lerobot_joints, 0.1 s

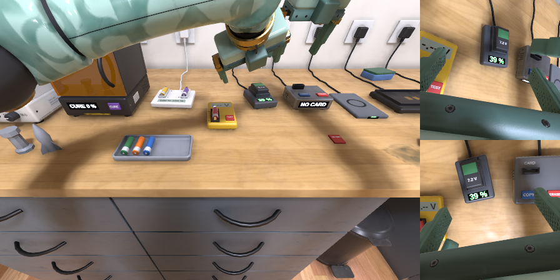R joints 149 16 -102 40 -108 110 -23, 785 -202 163, 34 7 -94, 19 -98 0, 110. L joints 139 2 -84 76 93 -90 117, 727 -90 139, 72 -23 -66, 5 -93 38, 110. Torso joints 28. Camera 321 0 258, 77 0 -64, 0 -100 0
{"right_j1.pos": 149.5, "right_j2.pos": 16.4, "right_j3.pos": -102.5, "right_j4.pos": 40.3, "right_j5.pos": -108.1, "right_j6.pos": 109.9, "right_j7.pos": -22.7, "right_grip.pos": 100, "left_j1.pos": 139.5, "left_j2.pos": 2.1, "left_j3.pos": -84.2, "left_j4.pos": 75.7, "left_j5.pos": 93.1, "left_j6.pos": -89.5, "left_j7.pos": 116.8, "left_grip.pos": 100, "t1.pos": 27.9}

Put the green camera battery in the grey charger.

{"done": true}
